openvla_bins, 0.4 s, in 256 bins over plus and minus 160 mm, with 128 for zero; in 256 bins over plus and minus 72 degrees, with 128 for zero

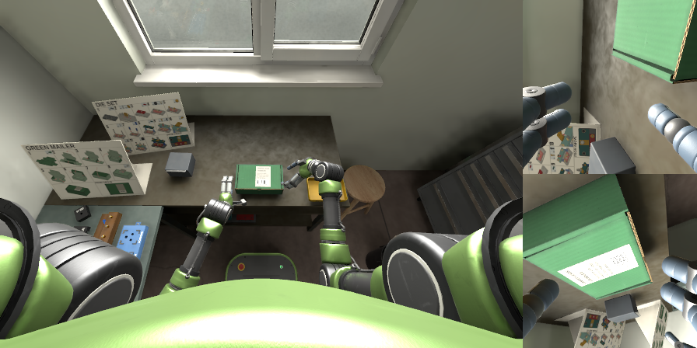R 121 9 885, -62 30 73, -28 78 -56, 80, tips 0 -49 145, 12 48 146, -12 48 147. L -142 51 863, 1 -59 81, 0 81 59, 60, tips 0 39 146, 12 -38 147, -12 -38 146. Base. Head 0 62. Camera 1688, 0 -47 -88

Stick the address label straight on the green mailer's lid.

done
